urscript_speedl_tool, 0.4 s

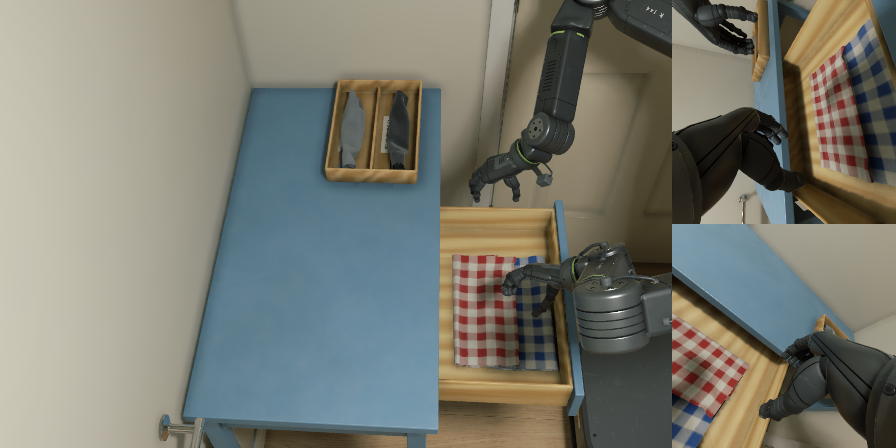R 234 1277 1022, 7 100 -1, -99 7 16, 65, tips 12 0 105, 17 78 105, 3 78 106, -10 79 102, -23 79 90. L 263 1318 792, -47 82 -33, 59 1 -81, 50, tips 13 -8 104, 18 -71 105, 3 -70 105, -11 -71 102, -24 -73 92. Base. Camera 2154, -6 79 60, 100 8 0

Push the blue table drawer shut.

speedl(in_tool([-0.023, 0.013, -0.025, -0.05, -0.01, 0.00]), a=5) # right
rq_move(26) # right
set_thumb([0.000, -0.008, 0.000]) # right
set_index([-0.002, 0.004, 0.000]) # right
set_middle([0.000, 0.008, 0.000]) # right
set_ring([0.000, 0.008, 0.000]) # right
set_little([0.000, 0.004, -0.002]) # right
speedl(in_tool([0.033, -0.007, -0.021, 0.26, -0.36, 0.38]), a=5) # left
rq_move(87) # left
set_thumb([0.000, 0.003, 0.000]) # left
set_index([0.000, -0.007, 0.000]) # left
set_middle([0.000, 0.000, 0.000]) # left
set_ring([0.000, 0.000, 0.000]) # left
set_little([0.000, -0.003, 0.000]) # left
set_base([0.000, 0.000, 0.000])
